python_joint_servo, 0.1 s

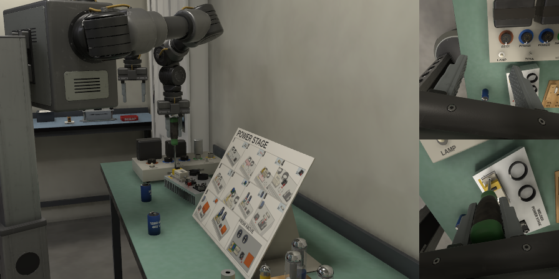R joints 98 -10 -112 86 -67 9 -57, 470 53 201, 1 0 -100, 90 -44 1, 29. L joints 118 40 -117 126 -71 12 48, 438 271 312, 0 0 -100, 82 -57 0, 60. Torso joints 894. Base. Camera -441 -1248 490, 63 76 -19, 77 -64 -1
right.servo_j([1.715, -0.177, -1.961, 1.505, -1.167, 0.163, -0.997])
right.gripper.move(0.029)
left.servo_j([2.063, 0.694, -2.042, 2.199, -1.239, 0.217, 0.844])
left.gripper.move(0.060)
torso.move(0.894)
base.move(0.000, 0.000, 0.000)

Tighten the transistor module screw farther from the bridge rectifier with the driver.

right.servo_j([1.661, -0.159, -1.893, 1.481, -1.239, 0.114, -0.490])
right.gripper.move(0.000)
left.servo_j([2.062, 0.693, -2.043, 2.195, -1.239, 0.218, 0.841])
